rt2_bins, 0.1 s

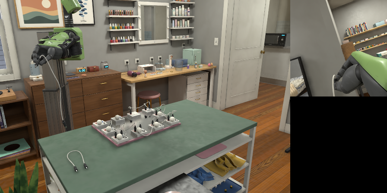R 234 -910 1290, 5 -90 -43, -87 -25 42, 0, tips 14 36 125, 16 58 126, 7 44 66, -10 42 58. Base. Camera 688 -1806 1415, -4 96 -29, 100 4 -2

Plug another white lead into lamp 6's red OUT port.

0 127 129 128 130 135 126 255 128 128 128 128 128 128 128 128 128 128 128 128 128 128 128
